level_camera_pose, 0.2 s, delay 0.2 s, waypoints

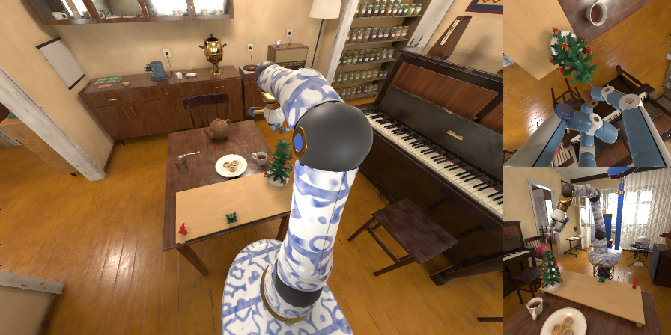R 117 395 582, 29 90 32, 60 -43 67, 24, tips 0 28 102, 14 7 147, -14 8 147. Base. Head -18 47. Camera 778, 0 73 68, 100 0 0
R529599395529590532560457567024t500500500i500500500m500500500 B500500500 E500500

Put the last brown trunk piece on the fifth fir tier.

R536594401532590530564456563010t500501501i491498497m509500497
